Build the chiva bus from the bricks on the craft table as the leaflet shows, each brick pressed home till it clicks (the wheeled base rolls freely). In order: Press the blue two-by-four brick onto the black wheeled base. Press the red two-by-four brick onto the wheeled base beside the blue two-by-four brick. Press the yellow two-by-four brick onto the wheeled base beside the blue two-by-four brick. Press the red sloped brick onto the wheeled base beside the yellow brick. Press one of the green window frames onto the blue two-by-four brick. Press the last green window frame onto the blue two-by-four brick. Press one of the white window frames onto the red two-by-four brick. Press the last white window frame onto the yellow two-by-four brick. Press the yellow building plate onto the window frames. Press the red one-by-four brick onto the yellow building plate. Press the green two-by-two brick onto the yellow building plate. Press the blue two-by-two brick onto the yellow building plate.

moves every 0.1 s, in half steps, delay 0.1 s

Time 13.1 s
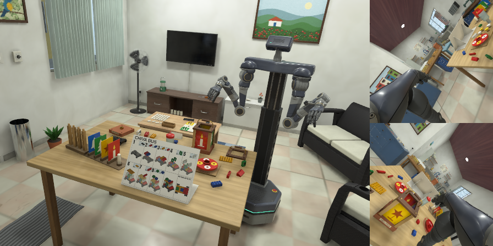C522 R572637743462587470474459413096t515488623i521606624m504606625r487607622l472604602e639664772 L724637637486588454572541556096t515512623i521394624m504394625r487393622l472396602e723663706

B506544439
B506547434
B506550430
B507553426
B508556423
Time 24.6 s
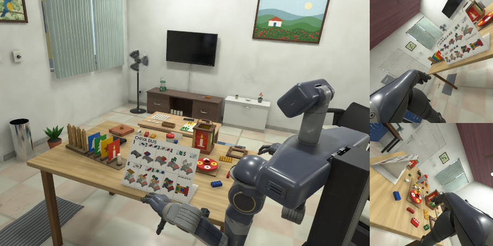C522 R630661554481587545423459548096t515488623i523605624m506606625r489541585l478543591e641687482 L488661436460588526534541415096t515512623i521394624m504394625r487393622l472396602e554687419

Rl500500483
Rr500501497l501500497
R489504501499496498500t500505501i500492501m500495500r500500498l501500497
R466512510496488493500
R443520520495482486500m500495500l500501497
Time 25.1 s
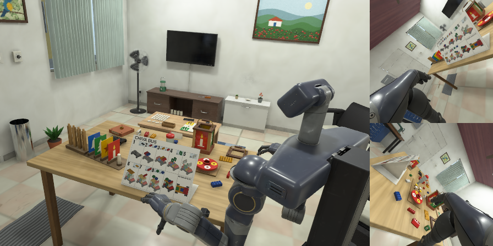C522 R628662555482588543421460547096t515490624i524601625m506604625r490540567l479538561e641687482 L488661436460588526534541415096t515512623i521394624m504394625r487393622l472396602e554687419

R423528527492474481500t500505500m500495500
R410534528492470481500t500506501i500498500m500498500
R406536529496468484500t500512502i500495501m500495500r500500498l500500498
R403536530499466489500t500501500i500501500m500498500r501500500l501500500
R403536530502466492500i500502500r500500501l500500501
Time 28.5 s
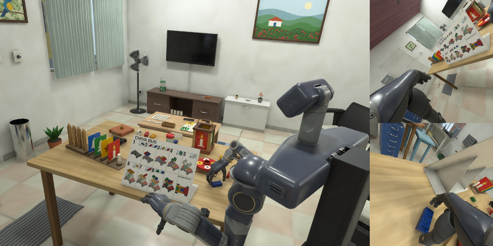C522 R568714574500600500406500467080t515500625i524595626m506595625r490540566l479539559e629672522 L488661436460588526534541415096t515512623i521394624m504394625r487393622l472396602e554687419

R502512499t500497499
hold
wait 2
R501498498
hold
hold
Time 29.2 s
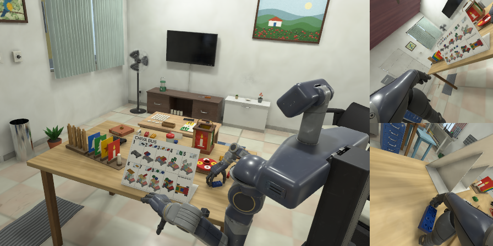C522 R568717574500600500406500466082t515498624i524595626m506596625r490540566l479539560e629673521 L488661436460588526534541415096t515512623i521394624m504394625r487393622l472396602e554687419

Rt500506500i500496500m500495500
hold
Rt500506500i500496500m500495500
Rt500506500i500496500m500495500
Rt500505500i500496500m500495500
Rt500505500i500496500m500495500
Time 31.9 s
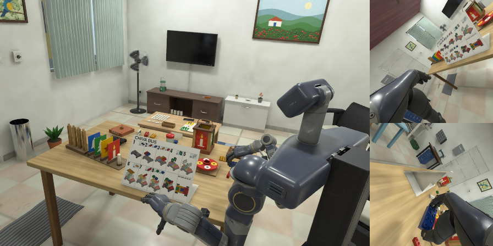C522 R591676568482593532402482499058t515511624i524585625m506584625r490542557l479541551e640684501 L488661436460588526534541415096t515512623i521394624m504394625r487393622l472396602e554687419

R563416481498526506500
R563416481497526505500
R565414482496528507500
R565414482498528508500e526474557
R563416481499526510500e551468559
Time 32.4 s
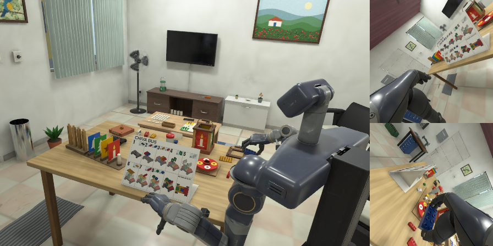C522 R608653563485592535407475526058t515511624i524585625m506584625r490542556l478542550e641681509 L488661436460588526534541415096t515512623i521394624m504394625r487393622l472396602e554687419

R565416482501526513500e568464555
R565416480504526516500e578458548
R559424480507522514500e580458533
R548438484505518512500e573462519
R534456488504512509500e556472507
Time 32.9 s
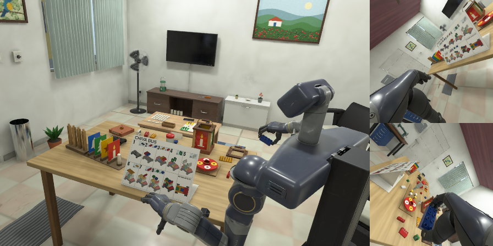C522 R625631558483589542419463545058t515511624i524585625m506584625r490542556l478542550e660671522 L488661436459588526534541416096t515512623i521394624m504394625r487393622l472396602e554687419

R519474492502508507500e537484501
R509488496e519492499
hold
R501498498
hold
hold
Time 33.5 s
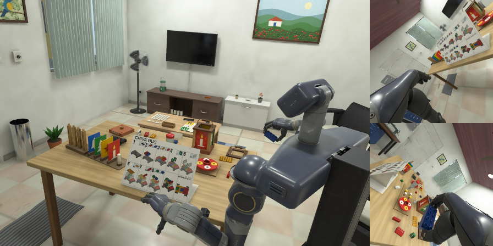C522 R629626557482588544423459549058t515511624i524585625m506584625r490542556l478542550e669667522 L488661436460588526534541415096t515512623i521394624m504394625r487393622l472396602e554687419

B499498503
B496494511
B491489523
B487482536
B483476547
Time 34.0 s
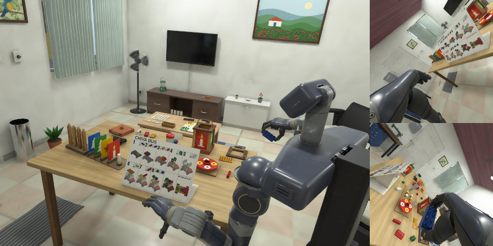C522 R626626558480588543420459545058t515511624i524585625m506584625r490542556l478542550e669667524 L491661430459588524538541417096t515512623i521394624m504394625r487393622l472396602e558687417

B480472556
B477468563
B476465569
B475463573
B475462575
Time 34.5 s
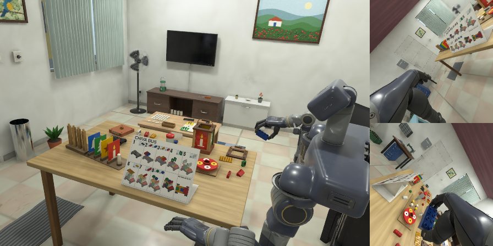C522 R617626560470588537412459525058t515511624i524585625m506584625r490542556l478542550e666667537 L516661404454588514557541429096t515512623i521394624m504394625r487393622l472396602e582687407

B474461574
B475463572
B477466568
B479469561
B481473553
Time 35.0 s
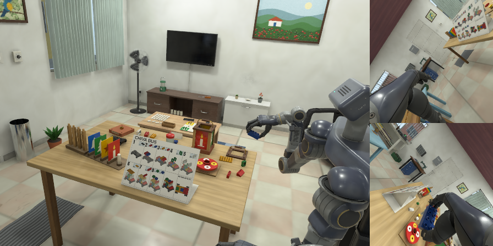C522 R606626561461588528409459500058t515511624i524585625m506584625r490542556l478542550e658667551 L551661383452587501574541447096t515512623i521394624m504394625r487393622l472396602e613687404

B484478544
B488484533
B493490521
L499502496 B497496509
B499497501
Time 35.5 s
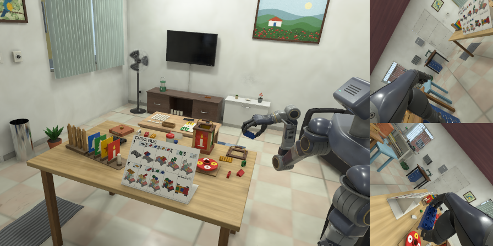C522 R600626560457588522410459488058t515511624i524585625m506584625r490542556l478542550e653667558 L569661377452587494580541457096t515512623i521394624m504394625r487393622l472396602e631687405

B499494500
B498488501
B496482502
B495477502
B494472503
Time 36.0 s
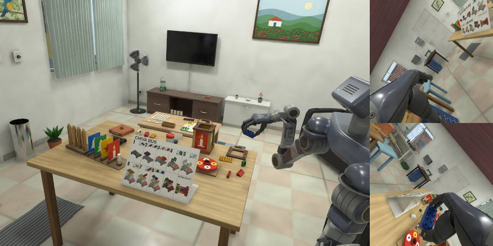C522 R601626564457588522410459487058t515511624i524585625m506584625r490542556l478542550e654667563 L571661381452588494581541457096t515512623i521394624m504394625r487393622l472396602e633687410

B493468504
B492464504
B491460505
B491455505
B490451505
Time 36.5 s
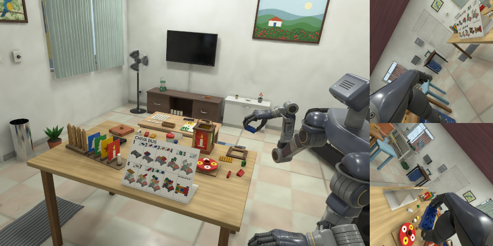C522 R607626582457588522410459486058t515511624i524585625m506584625r490542556l478542550e660667580 L580661399452588493581541459096t515512623i521394624m504394625r487393622l472396602e641687427

B489447506
B488444506
B488441506
B488439507
B487437508
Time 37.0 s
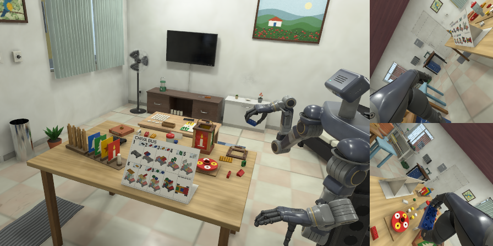C522 R616626610456588521410459484058t515511624i524585625m506584625r490542556l478542550e668667608 L593661426452588492582541460096t515512623i521394624m504394625r487393622l472396602e653687455

B486435507
B486433507
B486431507
B486430508
B485430508
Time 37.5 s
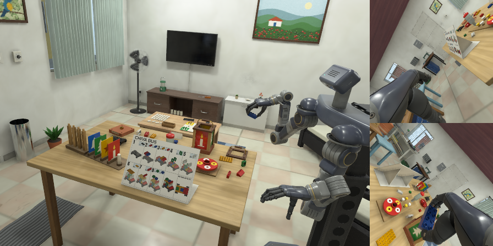C522 R626626644456588519411459481058t515511624i524585625m506584625r490542556l478542550e678667643 L608661459453588491583541463096t515512623i521394624m504394625r487393622l472396602e667687489

B485431508
Rt502524497i500488500m499487498r500501500 B486431508
B486431508
B486432507
B486434507
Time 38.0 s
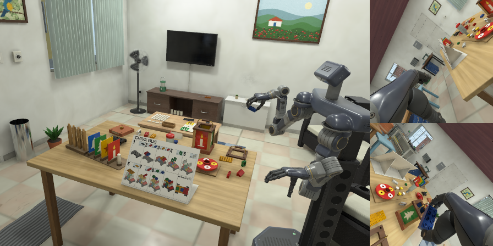C522 R634626679455588518411459479058t516511624i524584626m506584625r490543556l478542550e686667680 L622661494453588489584541465096t515512623i521394624m504394625r487393622l472396602e680687526

B487436507
B487439507
B488441506
B489444506
B489447506
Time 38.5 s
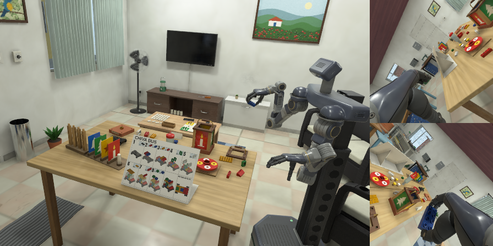C522 R641626711455588517412459476058t516511625i524584626m506584625r490543556l478542550e693667714 L634661526453588488585541468096t515512623i521394624m504394625r487393622l472396602e691687559

B489450506
B490454505
B491458505
B492463504
B493467504
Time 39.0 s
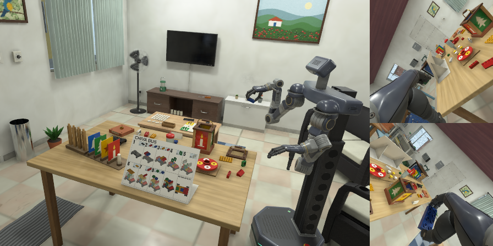C522 R646627735455588516412459475058t516511625i524584626m506584625r490543556l478542550e698667740 L643661550453588487586541469096t515512623i521394624m504394625r487393622l472396602e699687585

B494472503
B495476502
B497482502
B498487502
B498492501
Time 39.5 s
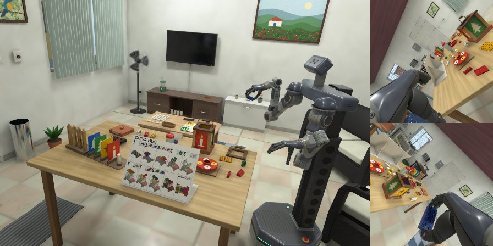C522 R648627748454588515413459474058t516511625i524584626m506584625r490543556l478542550e701667754 L647661562454588486586541470096t515512623i521394624m504394625r487393622l472396602e703687600

hold
B499496504
B499491512
B498485520
B497479528
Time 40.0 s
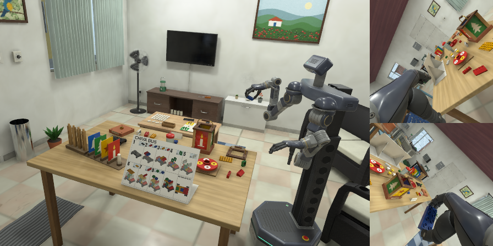C522 R647626748454588514413459471058t516511625i524584626m506584625r490543556l478542550e700667757 L650661563454588486587541473096t515512623i521394624m504394625r487393622l472396602e705687603

B496473536
B495468543
B494463550
B494458556
B494454562
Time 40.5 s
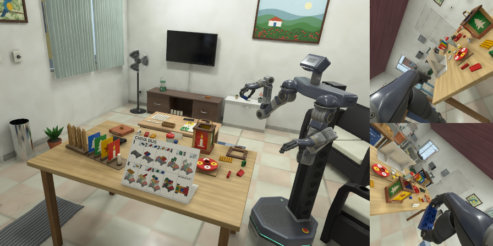C522 R635626750452588507419459458058t516511625i524584626m506584625r490543556l478542550e687667767 L668661568457588478590541487096t515512623i521394624m504394625r487393622l472396602e715687615

B494450567
B494447572
B494444575
B494442577
B494441579
